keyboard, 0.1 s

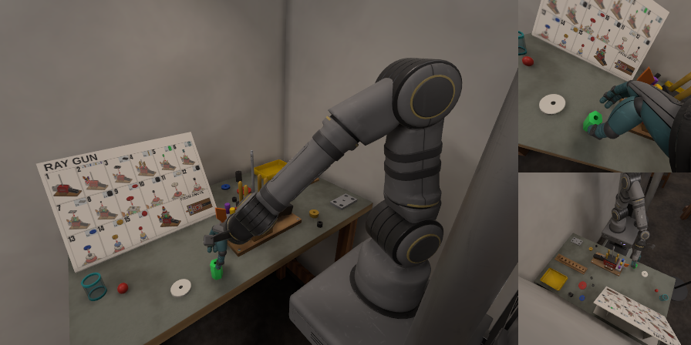R -118 440 434, -29 95 -12, -39 0 92, 44, tips 12 11 105, 20 68 106, 5 68 105. Base. Camera 507, -1 45 89, 100 3 0

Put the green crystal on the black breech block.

> f8 w1 x9 thumb 0 2 0 index 0 -2 0 middle 0 -2 0
